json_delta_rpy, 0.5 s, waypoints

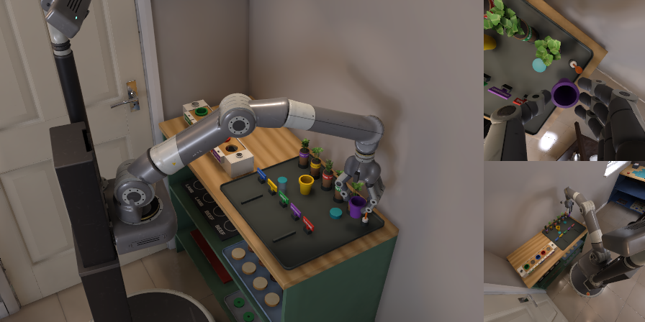R 743 -192 148, 2 -2 -100, 63 -77 2, 51, tips 0 -37 176, 30 33 178, 0 38 178, -30 33 178. Base. Camera -47 -1231 1309, 27 73 -62, 94 -35 0

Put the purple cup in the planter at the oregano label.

{"arm": {"position": {"x": -41.6, "y": 81.1, "z": 44.8}, "rotation": {"roll": 0.1, "pitch": 0.0, "yaw": 9.9}, "grip": 0.24, "thumb": {"thumb_x": 0.0, "thumb_y": 0.9, "thumb_z": 0.1}, "index": {"index_x": 0.0, "index_y": 0.4, "index_z": 0.0}, "middle": {"middle_x": 0.0, "middle_y": -4.8, "middle_z": -0.9}, "ring": {"ring_x": 0.0, "ring_y": 1.1, "ring_z": 0.0}}}
